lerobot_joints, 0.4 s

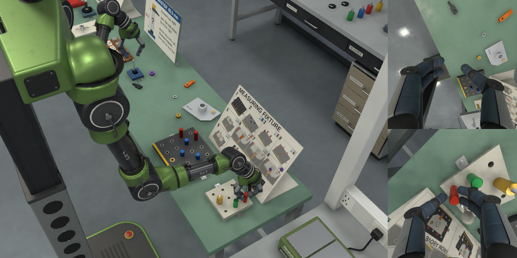R joints 3 6 78 -23 -48 -144, 552 -281 62, 0 0 -100, -87 50 0, 20, tips 0 -19 145, 12 18 146, -12 18 146. L joints 44 9 120 39 -108 130, 421 460 330, 0 0 -100, 90 -43 0, 32, tips 0 25 146, 12 -24 147, -12 -24 146. Torso joints 792. Base. Camera -75 -942 1367, 35 60 -72, 86 -50 0
{"right_j1.pos": 3.4, "right_j2.pos": 5.6, "right_j3.pos": 77.5, "right_j4.pos": -22.5, "right_j5.pos": -48.4, "right_j6.pos": -143.9, "right_grip.pos": 16, "right_thumb_x.pos": 0.0, "right_thumb_y.pos": -19.0, "right_thumb_z.pos": 145.2, "right_index_x.pos": 11.5, "right_index_y.pos": 17.9, "right_index_z.pos": 146.4, "right_middle_x.pos": -11.5, "right_middle_y.pos": 18.2, "right_middle_z.pos": 146.2, "left_j1.pos": 44.3, "left_j2.pos": 8.6, "left_j3.pos": 120.4, "left_j4.pos": 39.2, "left_j5.pos": -107.7, "left_j6.pos": 129.8, "left_grip.pos": 25, "left_thumb_x.pos": 0.0, "left_thumb_y.pos": 25.1, "left_thumb_z.pos": 145.7, "left_index_x.pos": 11.5, "left_index_y.pos": -23.6, "left_index_z.pos": 147.0, "left_middle_x.pos": -11.5, "left_middle_y.pos": -24.4, "left_middle_z.pos": 146.4, "t1.pos": 791.6, "forward.pos": 0.0, "left.pos": 0.0, "turn_left.pos": 0.0}

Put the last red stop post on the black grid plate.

{"right_j1.pos": 3.4, "right_j2.pos": 5.6, "right_j3.pos": 77.7, "right_j4.pos": -22.5, "right_j5.pos": -48.4, "right_j6.pos": -143.9, "right_grip.pos": 6, "right_thumb_x.pos": 0.0, "right_thumb_y.pos": -12.3, "right_thumb_z.pos": 145.2, "right_index_x.pos": 11.5, "right_index_y.pos": 10.3, "right_index_z.pos": 146.5, "right_middle_x.pos": -11.5, "right_middle_y.pos": 12.2, "right_middle_z.pos": 146.2, "left_j1.pos": 44.3, "left_j2.pos": 8.6, "left_j3.pos": 120.4, "left_j4.pos": 39.2, "left_j5.pos": -107.7, "left_j6.pos": 129.8, "left_grip.pos": 25, "left_thumb_x.pos": 0.0, "left_thumb_y.pos": 25.3, "left_thumb_z.pos": 145.7, "left_index_x.pos": 11.5, "left_index_y.pos": -23.5, "left_index_z.pos": 147.0, "left_middle_x.pos": -11.5, "left_middle_y.pos": -24.2, "left_middle_z.pos": 146.4, "t1.pos": 791.6, "forward.pos": 0.0, "left.pos": 0.2, "turn_left.pos": 0.0}
